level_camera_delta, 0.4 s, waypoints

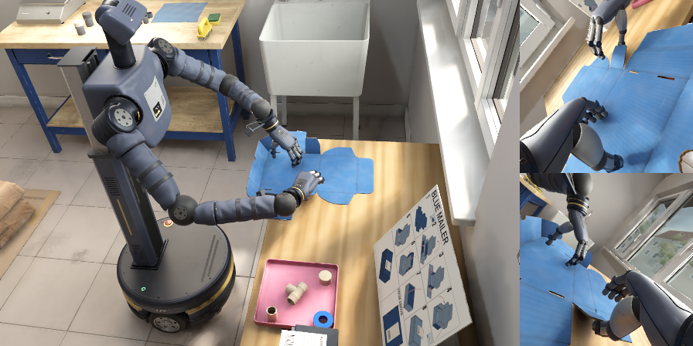R 72 1135 1210, 32 83 46, 36 -56 75, 47, tips 15 13 125, 21 75 126, 4 75 125, -12 76 122, -28 78 109. L -8 1162 1406, -1 100 9, -81 -6 58, 76, tips 15 -1 124, 20 -91 125, 5 -92 125, -13 -92 122, -27 -90 109. Base. Camera 1961, -6 65 75, 100 9 0

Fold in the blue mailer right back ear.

R504504500500500500494t500506499i500500499m500500500r500500500l500500500 L498514502503500503501t500500500i503496501m499500500r500500500l499497498 B500500500
